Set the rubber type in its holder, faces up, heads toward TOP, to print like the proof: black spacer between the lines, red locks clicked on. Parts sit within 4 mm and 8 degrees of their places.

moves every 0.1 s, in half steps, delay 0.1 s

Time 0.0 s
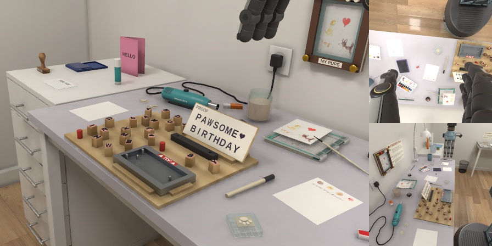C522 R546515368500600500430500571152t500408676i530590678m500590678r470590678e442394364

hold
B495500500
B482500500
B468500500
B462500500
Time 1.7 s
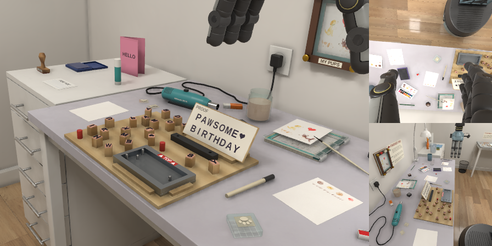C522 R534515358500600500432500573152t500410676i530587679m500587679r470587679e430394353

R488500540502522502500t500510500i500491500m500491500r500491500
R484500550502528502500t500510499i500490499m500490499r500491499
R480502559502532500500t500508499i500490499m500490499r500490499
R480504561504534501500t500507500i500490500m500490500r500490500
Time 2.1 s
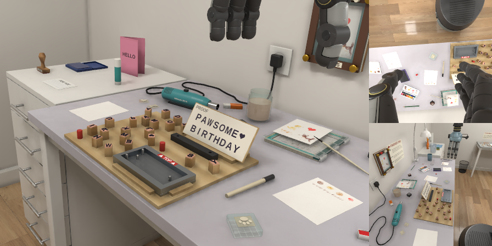C522 R531515369499600501448499585128t500423676i530574678m500574678r470574678e429393358

R480508561504536501500t500506500i500490500m500490500r500490500
R480520561504534503500t500507500i500489500m500489500r500489500
R480528563504534503500t500507500i500489500m500489500r500489500
R482538564504534501500t500508499i500489500m500489500r500489500
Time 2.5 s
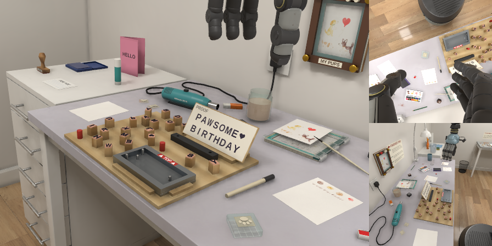C522 R527519383499600504473496596107t500430676i530561678m500561678r470561678e429392363

R480546561504534501500t500508499i500489500m500489500r500489500
R480556561504534501500t500509500i500489500m500489500r500489500
R482564562504534499500t500510500i500488500m500488500r500488500
R480572561504534499500t500510500i500488500m500488500r500488500
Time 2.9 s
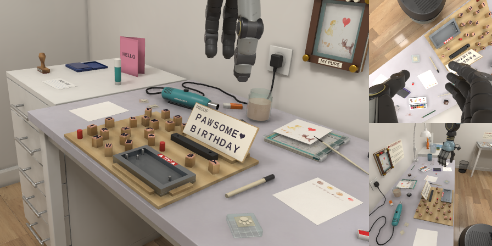C522 R523533398500600507502493600081t500441676i530545678m500545678r470545678e432393368

R478578561504534499500t500510500i500488500m500488500r500488500
R480582561504534499500t500510500i500489500m500489500r500489500
R480584563504534499500t500511500i500489500m500489500r500489500
R480584561502534498500t500511500i500489500m500489500r500489500
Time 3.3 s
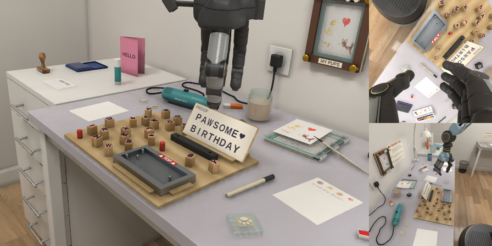C522 R518551412503600509528491596055t500453676i530531678m500531678r470531678e440398376

R480582561502534498500t500512500i500495500m500495500r500495500
R480576563505534497500t500512500i500495500m500495500r500495500
R480572561505536497500t500512500i500496500m500496500r500496500
R480564561503536496500t500512500m500497500r500497500
